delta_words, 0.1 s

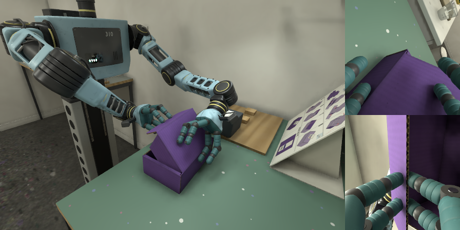R -15 278 503, 80 -15 -58, 13 99 -9, 0, tips 19 -5 129, 19 8 130, -19 8 130, -19 -6 130. L 74 311 394, -49 53 -69, -68 -73 -7, 80, tips 18 49 131, 19 -48 131, -19 -49 131, -19 48 131. Base. Camera 416, 1 45 89, 100 -3 0

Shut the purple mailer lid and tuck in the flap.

R right 5 down 9 near 5 tipnear 1 tipright 1 open 1t500511496i500478489m500480489r500522488 L left 1 down 1 tipaway 0i500500501m500504501r500499500 B500500500
